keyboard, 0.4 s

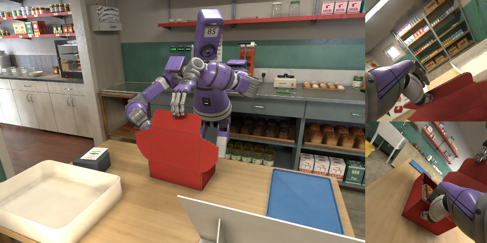R -104 517 990, 17 94 -30, 80 -31 -52, 6, tips 16 36 124, 21 55 126, 4 58 126, -12 64 120. L -26 280 857, -12 94 -33, 33 35 88, 25, tips 15 -26 124, 21 -66 125, 4 -67 125, -12 -67 121. Base. Camera 580, -1 34 94, 100 3 0

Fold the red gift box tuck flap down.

R> x6 thumb 2 16 -10 index -2 -11 -6 middle 0 -6 -3 ring 1 -3 -1 L> a3 f5 w10 k2 e4 j1 x7 thumb 0 2 0 index 0 7 0 middle 0 5 0 ring 0 7 0
